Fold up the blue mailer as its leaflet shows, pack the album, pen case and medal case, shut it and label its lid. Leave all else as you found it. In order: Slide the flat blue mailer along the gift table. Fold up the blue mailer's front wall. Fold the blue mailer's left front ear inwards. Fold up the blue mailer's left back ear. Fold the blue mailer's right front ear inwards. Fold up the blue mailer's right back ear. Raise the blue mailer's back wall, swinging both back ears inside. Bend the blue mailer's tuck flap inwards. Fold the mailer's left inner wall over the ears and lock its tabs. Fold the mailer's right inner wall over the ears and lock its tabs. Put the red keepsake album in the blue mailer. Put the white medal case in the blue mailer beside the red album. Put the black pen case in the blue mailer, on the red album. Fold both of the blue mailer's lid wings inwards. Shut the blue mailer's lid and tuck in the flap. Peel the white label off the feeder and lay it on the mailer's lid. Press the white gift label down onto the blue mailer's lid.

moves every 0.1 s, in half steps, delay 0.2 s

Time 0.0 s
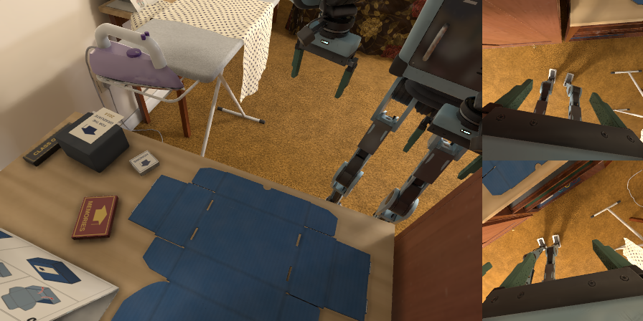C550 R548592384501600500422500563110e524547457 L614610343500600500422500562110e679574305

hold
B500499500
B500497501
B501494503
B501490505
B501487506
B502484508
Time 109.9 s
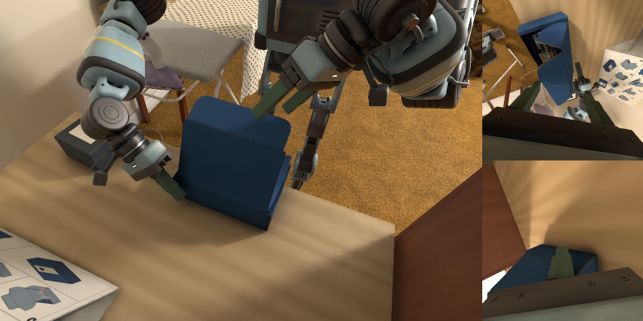C550 R471625323562570465435571527000e443555412 L513571335448585506436465432082e599572362

L417520512542466475500e410440506
L422524516538468476500e425434503
L432522514533470478500e436430502
L458514507520480488500e462452502
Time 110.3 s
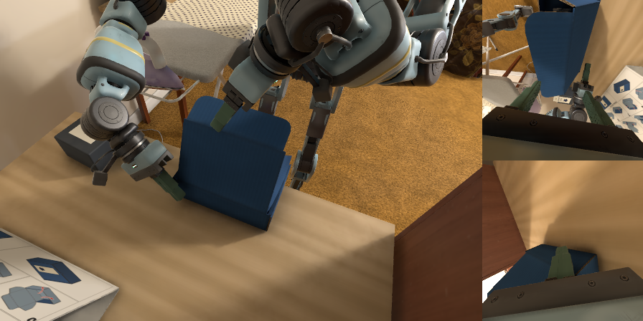C550 R471625323562570465435571527000e443555412 L495574337462589524452503412082e579558361

hold
L500502497500498500500
hold
hold
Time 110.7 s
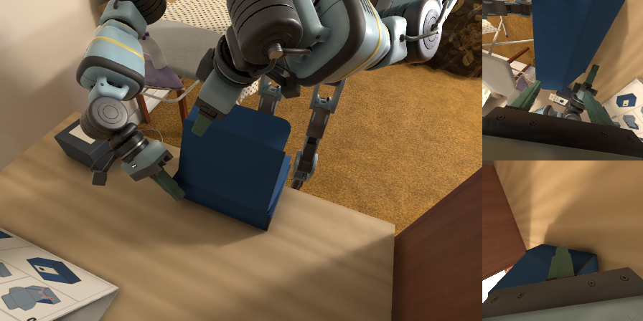C550 R471625323562570465435571527000e443555412 L487576339466589531463518409082e570547361

R511514506 L500504500
R520526511 L499506502
R521524512 L499508502
R515512507 L499508502500500500495
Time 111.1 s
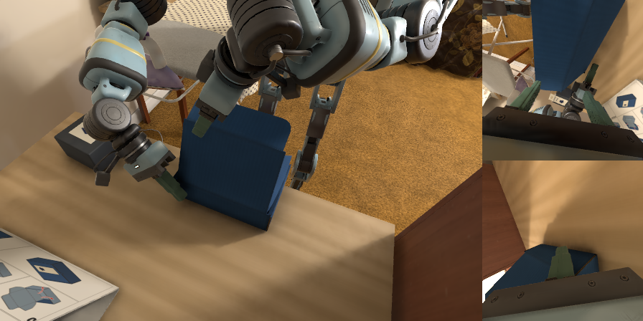C550 R473627323562570465435571527000e443556413 L487577339466589531463518409082e570548361

R508506506 L501518506
L504532511500500500496
L508544522
L512548533
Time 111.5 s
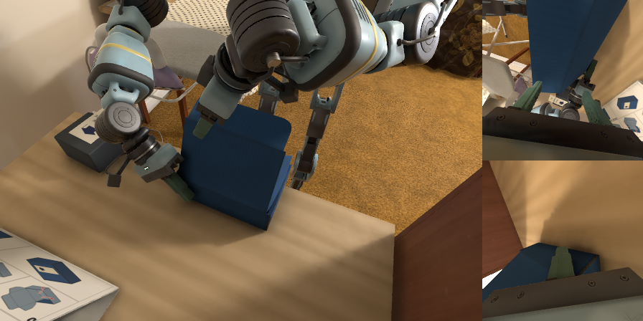C550 R476629325562570465435571527000e443558414 L487580340466589531463518409073e570549362

L515552538499500502500
L515552538496500502495
L513552534493500502500
L513552529490502502495
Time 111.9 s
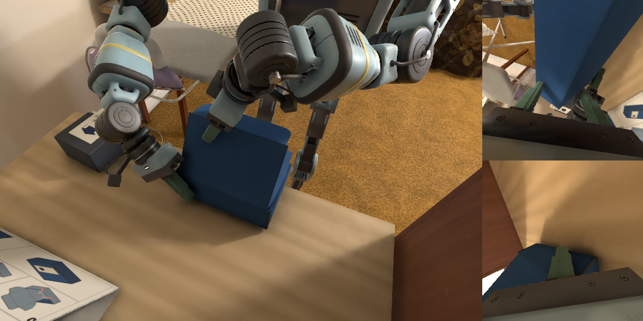C550 R476629325562570465435571527000e443558414 L490590347465589530463516408068e575559364

L509550520485502506500
L502530507477500509490
R500498497 L500520500473500511490
L500516497473500511492
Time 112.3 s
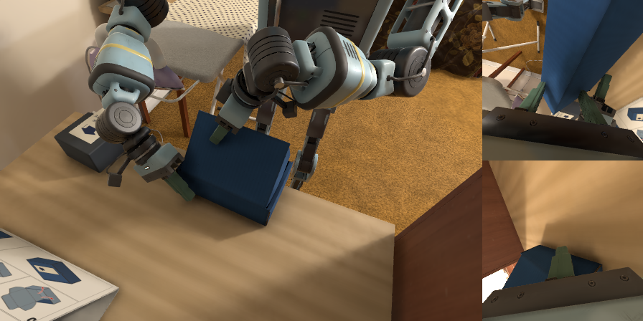C550 R476629325562570465435571527000e443558414 L492599352461590521462505408058e581570368

L500514497475500511495e530518501
L498512496477500509492
L498512493481500508500
L499510494482500506492
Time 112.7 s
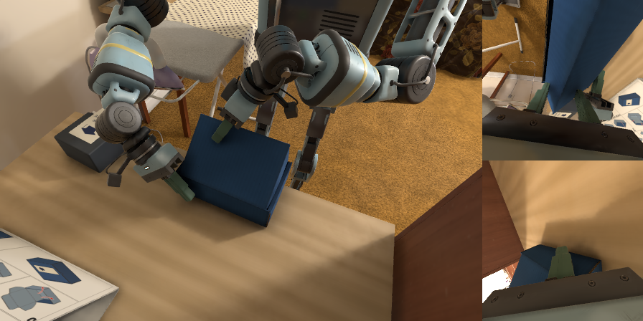C550 R476629325562570465435571527000e443558414 L492602352454589504463485408051e588575370

L500512497481500508500
L501516498480500509500
L500520500477500509500
L502524501477500509500
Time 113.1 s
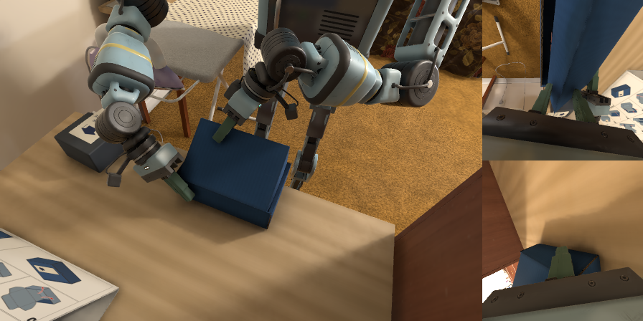C550 R476629325562570465435571527000e443558414 L492604352449586491464470412039e592578371

L502528504477500509500
L503530505481500508513
L505522509500500500500
L505512512520500491515
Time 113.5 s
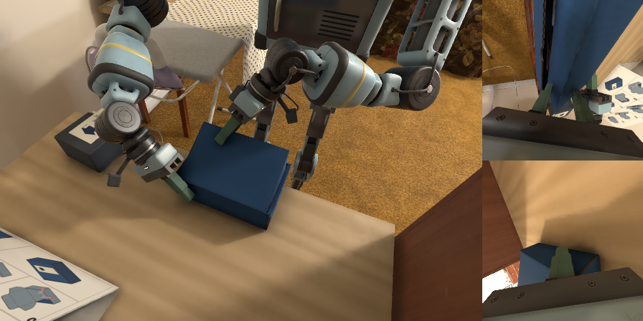C550 R476629325562570465435571526000e443558414 L492609353443579478467453418040e597583375

L507512514530500486500e482486488
L507512514533500485507
L506512515533500485500
L507514514533500485500
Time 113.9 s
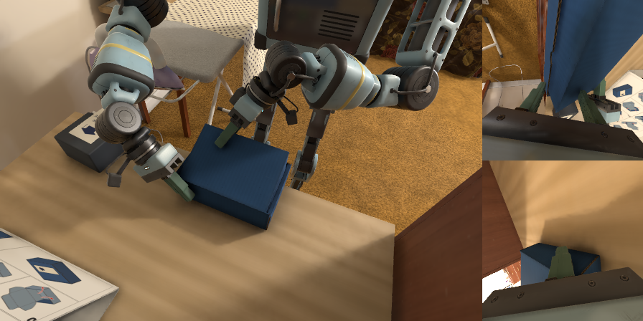C550 R476629325562570465435571527000e443558414 L494611356448585489464467413069e597583375

L504520511531500487500
L503524505527500489500
L502528504516500493500
L502528501
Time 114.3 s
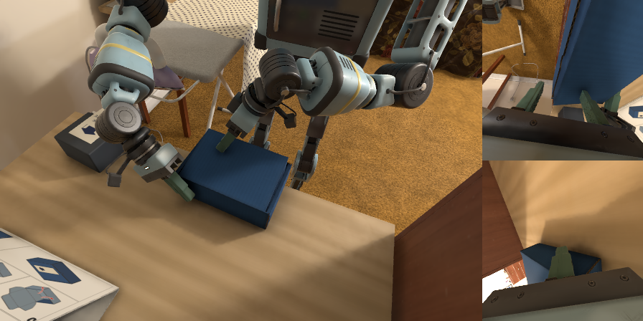C550 R476629325562570465435571527000e443558414 L495615358456589509462491408070e592581375

L500518500
L500508500
hold
hold
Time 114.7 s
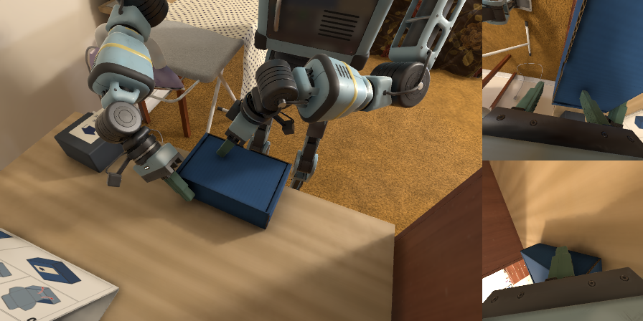C550 R476629325562570465435571527000e443558414 L495618359458590513462496407070e590581375

hold
R474480500502498501500 L501478498
R450460501501494506500 L505450488500500497500
R440450513498482522500 L513446453495500493500e496466463
R449458530498468537500 L528470422493500489460e500458456
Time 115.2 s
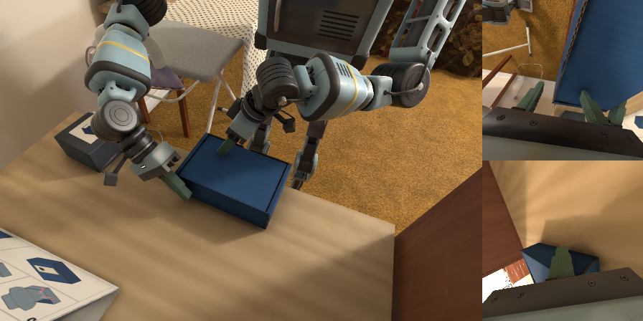C550 R472627325562571466434570526000e443557414 L495615358458590513462496407070e590581375

R448462540499460546500 L537484401493500486460
R449468543499458548500 L536486400492500488460
R445478551498460550500e463444519 L536488400490500487460
R441484555498460550540e464446525 L535488407492500488461
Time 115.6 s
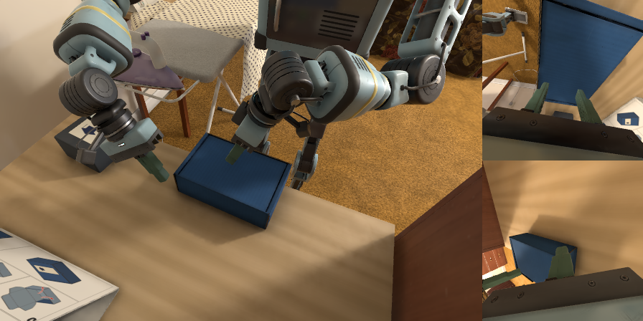C550 R461617331547585478413549507000e435546416 L501609342466593509462495408046e590573367

R436490562501460550540e466452532 L521492443495500493500
R434496567501460550540e468462536
R432500573501460550540e467468543 L500500500498500499500
R428502578502460548535e468470549
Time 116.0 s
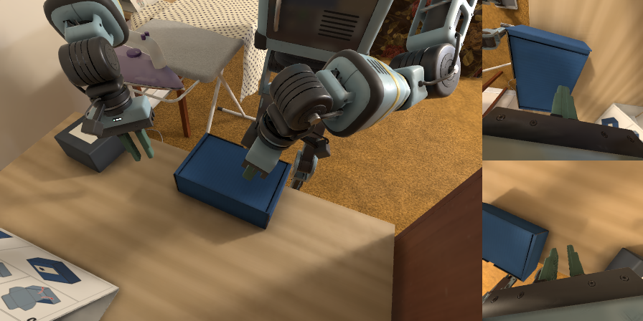C550 R448614343518598487404514478026e427535422 L507607326472596505461494408000e589565361

R428504581503460547500
R427500580502458545500
R430496579502456545500
R431494581501454543500
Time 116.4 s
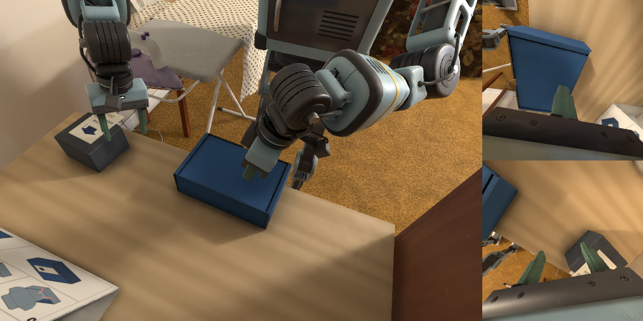C550 R433614360486598488416482449068e420528433 L507607326472596504461493408000e589565361

R432488579500452541500
R439484571499454538500
R464488543500472526500
R487496515
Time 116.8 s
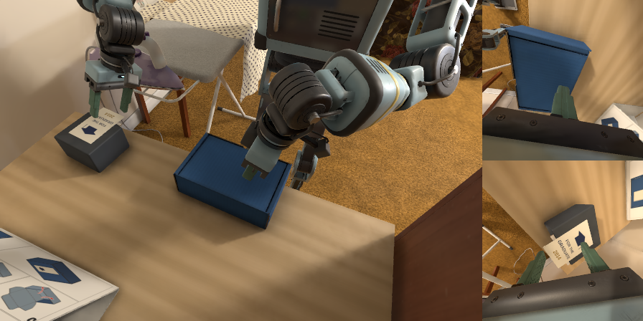C550 R418612377462590478448460425068e414526450 L507607326472596504461493408000e589565361

L500502497
hold
R500506497500500500500
R497532495500498500500e503504484
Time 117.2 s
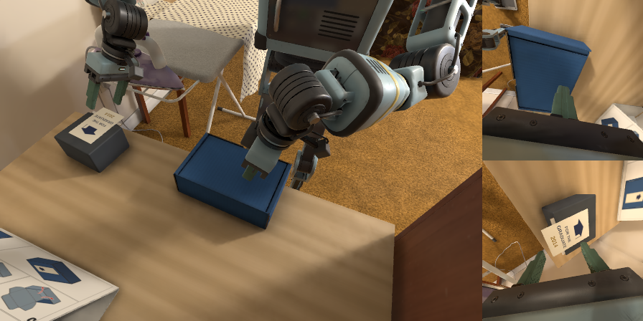C550 R415611381457587475457456421068e413525458 L507607326472596504461493408000e589565361

R492556491500496500500e504512473
R488546480
R488524474
R491492480
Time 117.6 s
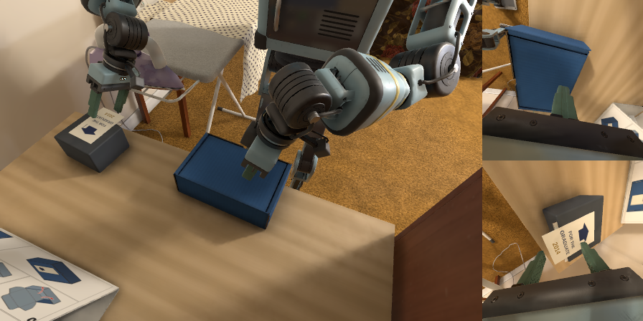C550 R414618380457587474459456420068e414527455 L507607326472596504461493408000e589565361

R495476491
R495468491
R495470491500498500460
R498482499500498500460
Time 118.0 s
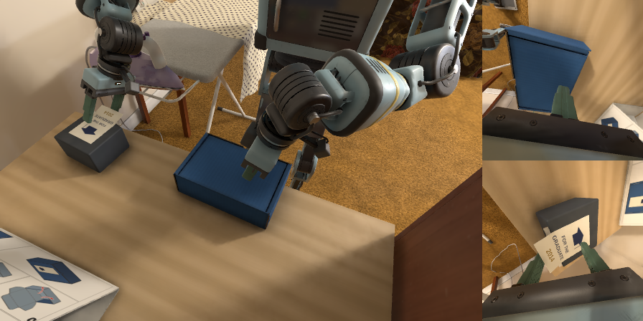C550 R412616376458587474459456420068e414527452 L507607326472596504461493408000e589565360

R502496507500500500460
R505502512500500500460
R507502514500500500469
R507502514
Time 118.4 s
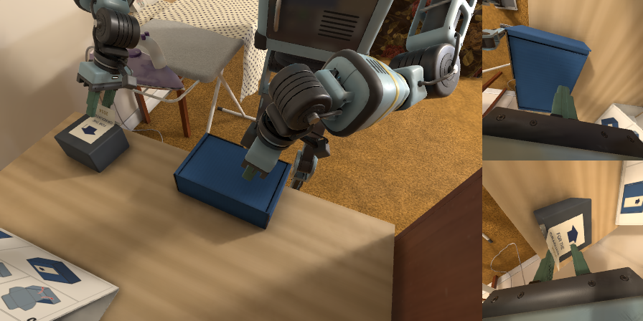C550 R412613376458587474459456420024e414526453 L507607326472596504461493408000e589565361

R507502511
R503500505
R502502504
hold
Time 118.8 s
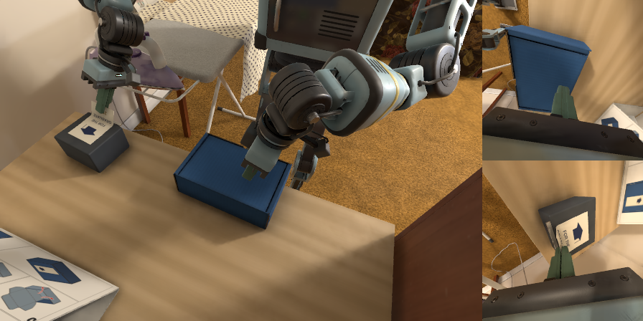C550 R413613378458587474460456420000e413526455 L507607326472596504461493408000e589565361

hold
hold
hold
R502490504
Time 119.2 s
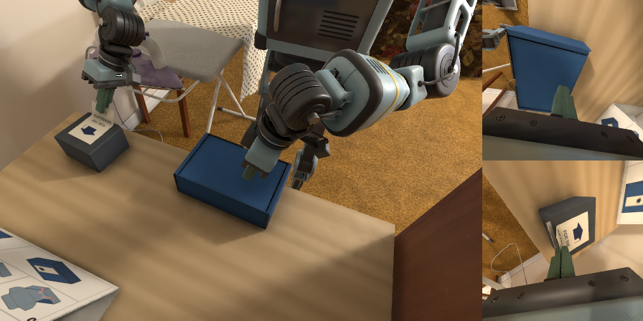C550 R413613378457587474460456420000e413526455 L507607326472596504461493408000e589565361

R503476505
R503470505
R502468501
R502460501
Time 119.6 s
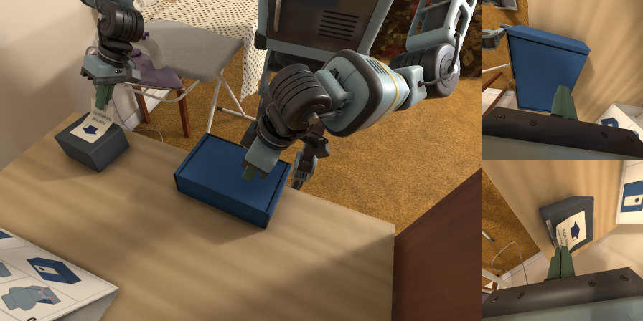C550 R414610379458587474460456420000e413525457 L507607326472596504461493408000e589565361

R502452504
R501448506
R502450504
R503468503e499486507
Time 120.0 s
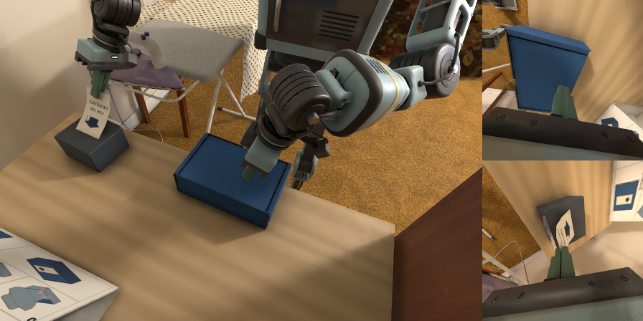C550 R414601380458587474459456420000e413523460 L507607326472596504461493408000e589565361

hold
L500500500
hold
R504498498
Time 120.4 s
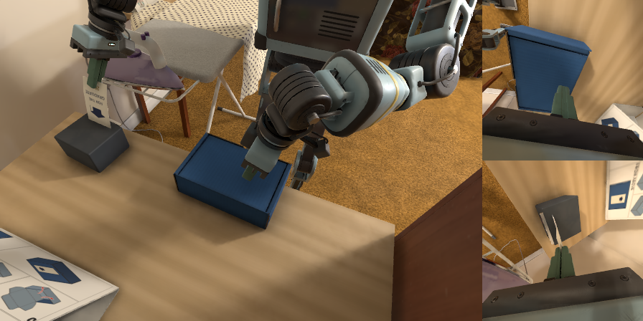C550 R414596380458587474459456420000e412520462 L507607326472596504461493408000e589565361

R530482486497504500500
R561468473494510501500
R583464465494518495500
R596472462496522489500
